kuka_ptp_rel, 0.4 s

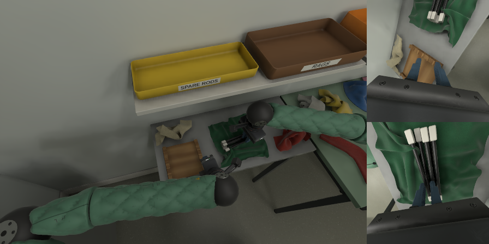R joints 82 41 -79 114 84 -101 -30, 701 -124 37, 2 -7 -100, 98 21 0, 13. L joints 95 45 -96 139 52 -87 19, 615 87 74, 62 -5 -79, -78 -21 -59, 34. Torso joints 456. Base. Camera 417 211 748, 52 -9 -85, -21 -98 -3

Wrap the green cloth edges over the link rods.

R: PTP_REL {A1 0.17, A2 0.05, A3 0.16, A4 0.00, A5 0.28, A6 -0.20, A7 -0.07}
